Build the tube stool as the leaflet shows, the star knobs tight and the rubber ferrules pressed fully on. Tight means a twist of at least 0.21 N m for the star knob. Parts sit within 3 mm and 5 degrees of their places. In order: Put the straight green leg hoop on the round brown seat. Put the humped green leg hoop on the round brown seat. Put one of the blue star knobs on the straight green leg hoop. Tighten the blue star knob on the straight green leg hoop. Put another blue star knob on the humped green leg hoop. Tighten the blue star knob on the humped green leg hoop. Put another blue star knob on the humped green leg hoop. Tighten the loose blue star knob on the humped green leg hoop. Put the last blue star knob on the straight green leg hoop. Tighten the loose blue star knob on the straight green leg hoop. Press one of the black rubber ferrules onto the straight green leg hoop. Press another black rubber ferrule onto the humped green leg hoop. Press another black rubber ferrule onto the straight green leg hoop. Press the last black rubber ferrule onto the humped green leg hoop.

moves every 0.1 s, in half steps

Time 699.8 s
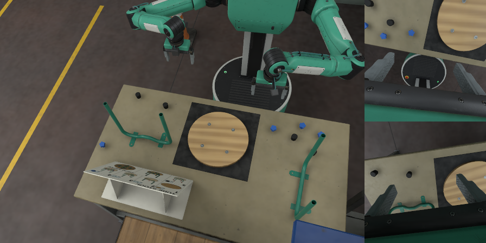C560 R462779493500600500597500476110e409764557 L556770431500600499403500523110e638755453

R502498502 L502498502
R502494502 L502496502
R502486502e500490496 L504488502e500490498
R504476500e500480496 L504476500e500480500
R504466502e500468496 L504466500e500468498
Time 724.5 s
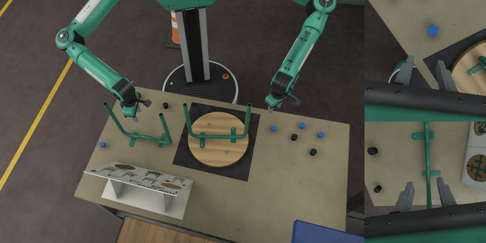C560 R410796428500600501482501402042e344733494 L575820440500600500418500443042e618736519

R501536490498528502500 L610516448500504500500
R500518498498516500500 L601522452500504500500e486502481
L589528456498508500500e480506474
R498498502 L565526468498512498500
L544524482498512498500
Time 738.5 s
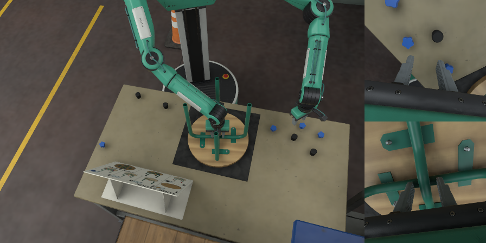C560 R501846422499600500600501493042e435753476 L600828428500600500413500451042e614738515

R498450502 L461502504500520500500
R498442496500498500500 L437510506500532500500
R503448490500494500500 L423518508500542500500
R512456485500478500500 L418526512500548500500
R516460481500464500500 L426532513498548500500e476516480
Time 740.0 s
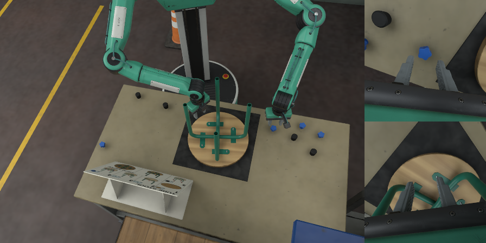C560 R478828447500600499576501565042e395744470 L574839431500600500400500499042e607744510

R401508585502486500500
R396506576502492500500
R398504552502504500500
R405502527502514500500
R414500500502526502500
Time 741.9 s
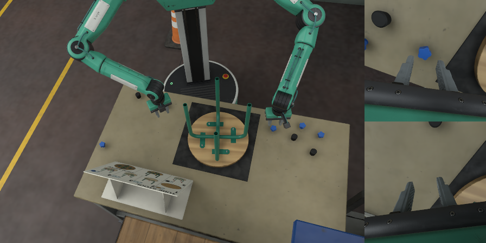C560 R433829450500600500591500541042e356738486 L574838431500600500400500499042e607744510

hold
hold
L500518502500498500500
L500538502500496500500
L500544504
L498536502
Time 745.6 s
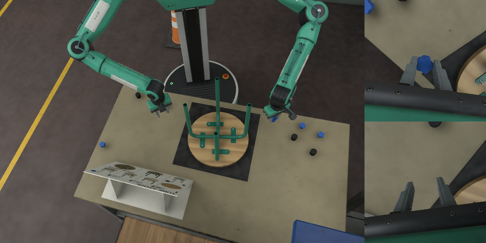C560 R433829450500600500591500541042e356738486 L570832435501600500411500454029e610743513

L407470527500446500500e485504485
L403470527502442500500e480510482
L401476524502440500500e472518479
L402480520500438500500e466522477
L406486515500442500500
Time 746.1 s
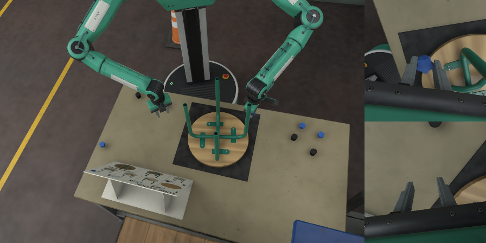C560 R433829450500600500591500541042e356738486 L544826441500600500448500415029e605745509

L415494508500446500500
L428506497500454500500
L441518486500462500500
L450532473500466500500
L457542464498468500500
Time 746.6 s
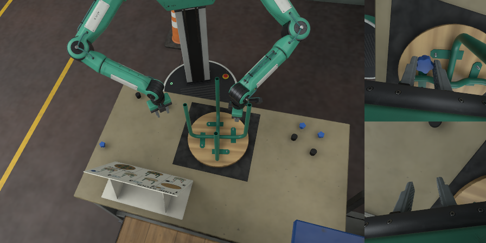C560 R433829450500600500591500541042e356738486 L527831437500600501484501401029e592753502

L467538465498472500500e444520474
L481526470498478500500
L492510481498488500500
hold
hold
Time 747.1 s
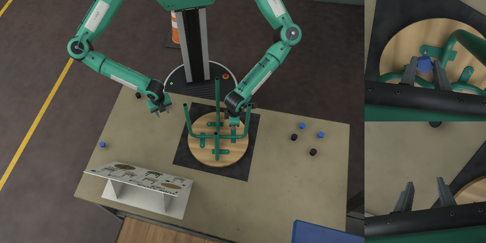C560 R433829450500600500591500541042e356738486 L523836431500600500497500400029e584756499

L502498502
hold
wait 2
L502498500
hold
hold
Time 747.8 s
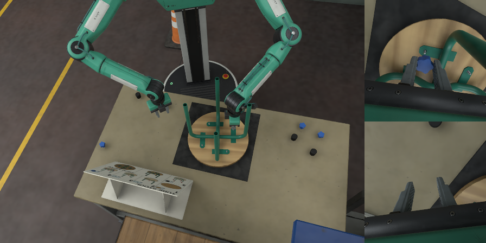C560 R433829450500600500591500541042e356738486 L523836431500600500497500400029e584756499

hold
L500508502500506500500
L500516504500514500500
L500518504500516500500
L500516502500514502500
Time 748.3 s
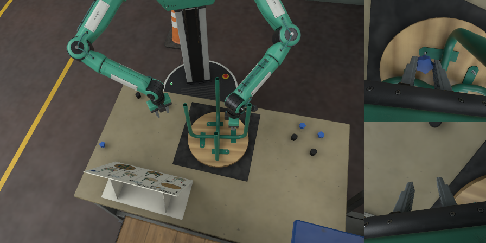C560 R433829450500600500591500541042e356738486 L523839431500600500489500401029e583757499

L500514502500510502500
L500512502500502500500
L500510502500492500500
L500508502500484500500
L502508502500478500500
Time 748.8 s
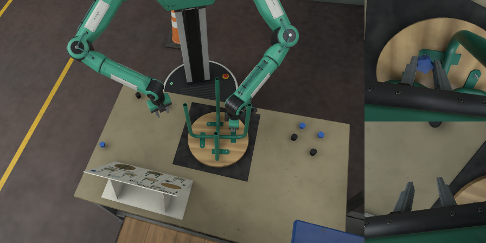C560 R433829450500600500591500541042e356738486 L523843431500600500491500400029e581759499

L502508502500474500500
L502508504500476500500
L500506502500480500500
hold
L500500502500496500500
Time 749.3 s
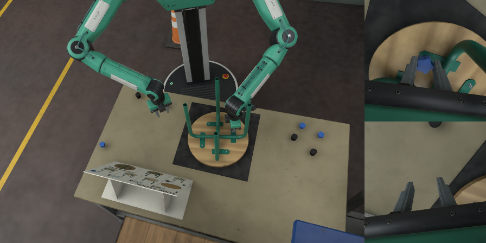C560 R433829450500600500591500541042e356738486 L523845431500600500509500400029e580761500

hold
L500500502500500500500
L500500502500508500500
L500500502498546498500e499486488
L500500502496586498500
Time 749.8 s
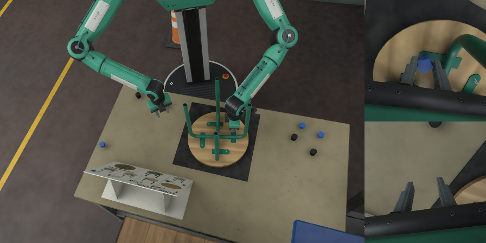C560 R433829450500600500591500541042e356738486 L523845431500600500487500401029e581760499

L500500504498606500500
L500500504500610502500e500480484
L500500504501610506500
L500500504501610506500
L500500504500610504500e497484488
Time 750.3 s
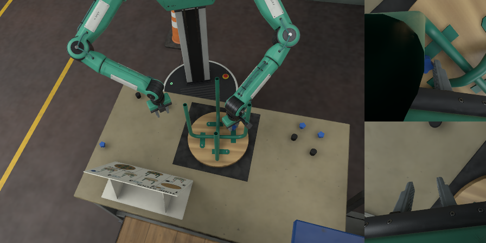C560 R433829450500600500591500541042e356738486 L523845431499600501414500449029e582755496

L500500504498610500500
L500500504496610500500
L500500504496610498500e497484488
L502500504496610498500
L502500504498610498500
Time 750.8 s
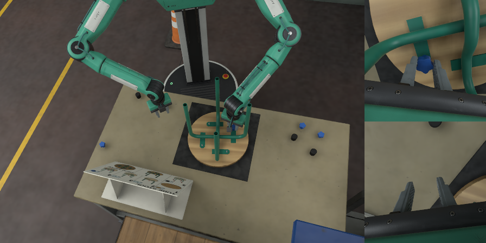C560 R433829450500600500591500541042e356738486 L523845432501600499416501554029e582750493

L502502504498610498500e495482487
L502502504498610498500
L502502504498610498500
L502502504500610498500e493486489
L502502504500610498500
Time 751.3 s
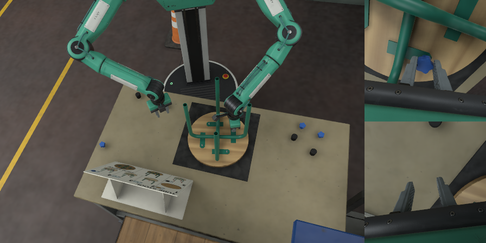C560 R433829450500600500591500541042e356738486 L523845432501600499502501600029e581745490

L502502504500604498500
L502502504500566498500
hold
L502502504500504498500
hold
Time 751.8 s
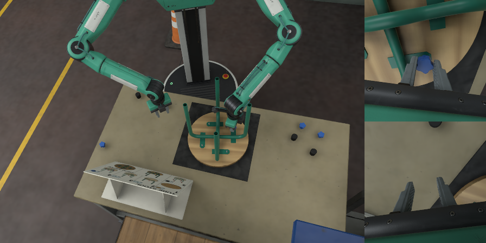C560 R433829450500600500591500541042e356738486 L523845432501600499541501591029e581744489

hold
L502502504500500498514
hold
hold
L500496502498498500500
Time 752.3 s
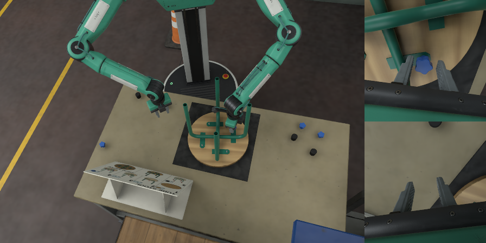C560 R433829450500600500591500541042e356738486 L524845432502600499541500591043e581744489

L500496502498492500500
L500498502500454500500e494502499
L500500502500414500500
L498498500498394502500
L500498502498390502500e499516508
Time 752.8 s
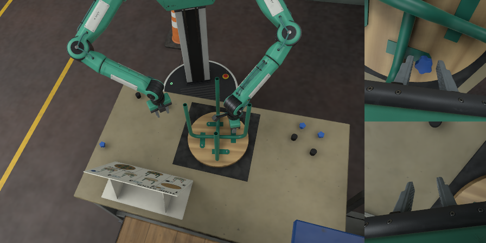C560 R433829450500600500591500541042e356738486 L523845432502600498479502598043e581746490

L500498502498390500500
L500498502498390500500
L500498500498390502500
L502498502500390502500e497516508
L500496500502390502500
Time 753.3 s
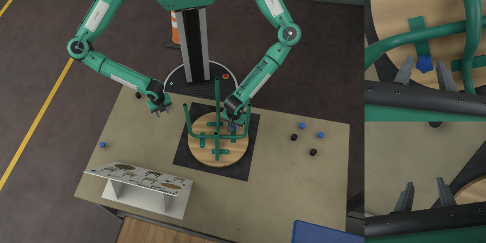C560 R433829450500600500591500541042e356738486 L523845432502600499410502543043e582750493

L498498500504390504500
L500498502504388504500e495520510
L502498502504390502500
L500496500502390500500
L500498500500390496500e493518507
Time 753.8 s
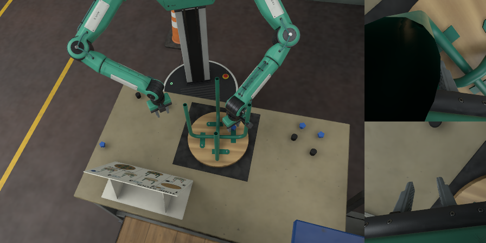C560 R433829450500600500591500541042e356738486 L523845432499600501422500438043e582755496

L500498500497390494500
L502498500497390494500
L502498502496390498500e493520511
L502498502496396500500
L502498502498422500500
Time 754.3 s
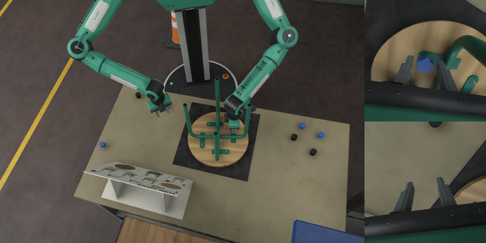C560 R433829450500600500591500541042e356738486 L523845431502600498507498400043e581760499

L502498502498454500476
L502496500498480500500
L500498502
hold
L500498502500508500500
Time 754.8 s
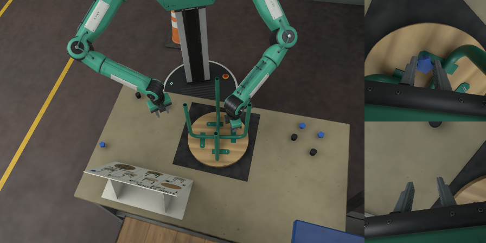C560 R433829450500600500591500541042e356738486 L523845431502600498521498402029e581761501

L500500502502546500500e497486488
L500500502502588500500
L500500504502610500500
L500502504504614502500e498480482
L500502504506614505500
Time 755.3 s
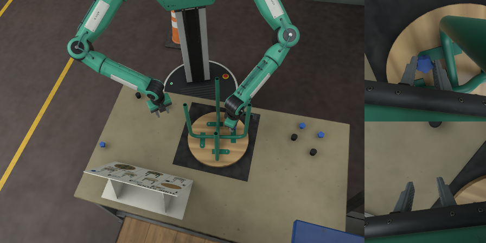C560 R433829450500600500591500541042e356738486 L523845431500600498449499414029e582757498

L500502504506614505500
L500502504504614502500e491484485
L500504504500614500500
L499504506496612498500e495482485
L499504506496614498500
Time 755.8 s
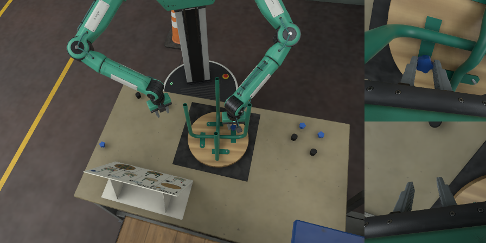C560 R433829450500600500591500541042e356738486 L523845431500600499401500511029e582752494

L501504506496614498500
L501504506498614496500e493484487
L501504506498614496500
L501504506500614498500
L502504504500614498500e491484487
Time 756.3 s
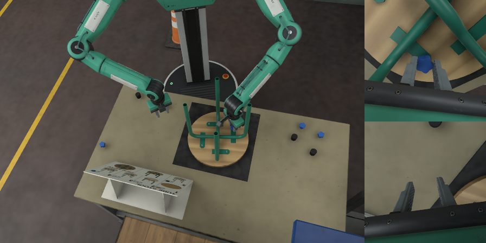C560 R433829450500600500591500541042e356738486 L523845432501600499451502587029e582747491

L502504504500614498500
L502504504500612496500
L502504504500606496500e491488489
L502504504500568498500
L502504504500526498500
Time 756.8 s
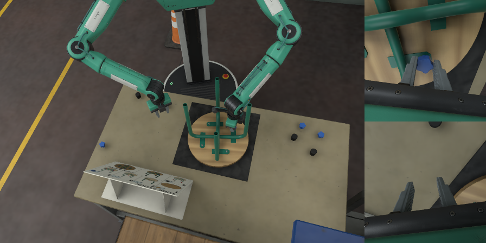C560 R433829450500600500591500541042e356738486 L523845432501600498540501592029e581743489

hold
hold
L501504506500498498515
L501504506500498498514
hold
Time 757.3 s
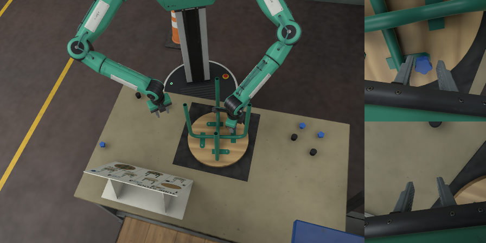C560 R433829450500600500591500541042e356738486 L523845432502600498540501592043e581743489

L500498500
L500496500500492500500
L500496502500456500500
L500498502498414500500
L500500502498394500500e495514506
